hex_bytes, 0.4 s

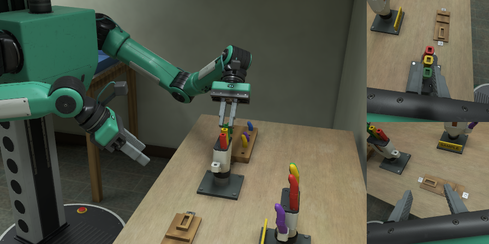R -94 424 814, 69 71 17, 23 0 -97, 58. L 125 450 1051, -18 73 -66, -96 3 29, 17. Base. Camera 1431, 0 39 92, 100 -1 0

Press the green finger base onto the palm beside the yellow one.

8008008008008008007867BB802839800800800FFF800800800
